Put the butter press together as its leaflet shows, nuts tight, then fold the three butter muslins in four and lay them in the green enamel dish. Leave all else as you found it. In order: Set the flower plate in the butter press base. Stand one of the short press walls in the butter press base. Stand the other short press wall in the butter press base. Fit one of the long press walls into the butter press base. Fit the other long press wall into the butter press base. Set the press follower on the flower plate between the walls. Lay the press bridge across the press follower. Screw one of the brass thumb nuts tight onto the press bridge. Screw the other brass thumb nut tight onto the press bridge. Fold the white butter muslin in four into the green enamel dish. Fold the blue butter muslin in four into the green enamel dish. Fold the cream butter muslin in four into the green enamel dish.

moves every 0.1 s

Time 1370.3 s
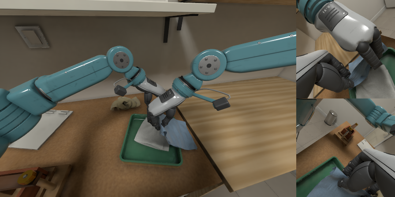C538 R509568301500600500401500485000t513536625i520550625m505551627e598502288 L505568322500600500401500484000t515463625i521449626m505449626e423538284 E488538

R496490500500502500500 L497490501500502500500
R495488500 L496488500500502500500
R494488500500502500500 L496488500500502500500
R493489500e497498501 L495489501500502500500
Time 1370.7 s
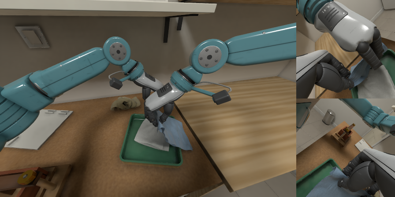C538 R506564302500600500401500487000t513536625i520550625m505551627e597501288 L504564322500600500401500487000t515463625i521449626m505449626e423536284 E488538

R493490500500502500500e498501502 L495490501500502500500
R493490500500502501500e498501502 L494490501500502500500
R492489500500502502500 L494490501500502501500
R492489500499502502500 L493489500500502501500
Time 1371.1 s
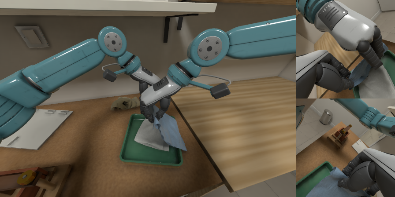C538 R503559302498600500401498490000t513536625i520550625m505551627e596500288 L501559322499600500400499490000t515463625i521449626m505449626e423534283 E488538

R491490500499502502500 L493490500500502501500
R490491500500502502500e496499502 L492491500500502502500
R490492499500502502500e496501503 L491492500500502502500
R490494499500502502500e496500503 L490493500500502502500
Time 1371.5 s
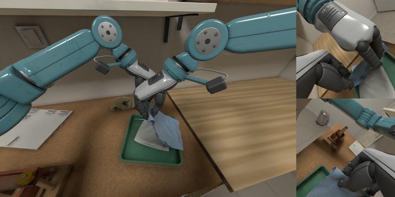C538 R499555301496600500400496493000t513536625i520550625m505551627e594500289 L497555322497600500400497493000t515463625i521449626m505449626e422531283 E488538

R489496500500502503500e496500503 L490495501500502502500
R489497500500502504500 L490496500500501502500
R490498500500501503500 L490498500500501502500
R491498500500501502500 L491499500499501502500
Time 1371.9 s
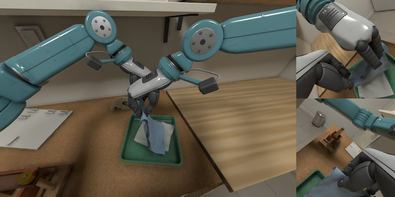C538 R494554301492600500400492495000t513536625i520550625m505551627e592500290 L493554322494600500400494495000t515463625i521449626m505449626e421530282 E488538

R492499500500501502500 L493500500
R495500500 L495500500500501501500
R497500500499500501500
hold
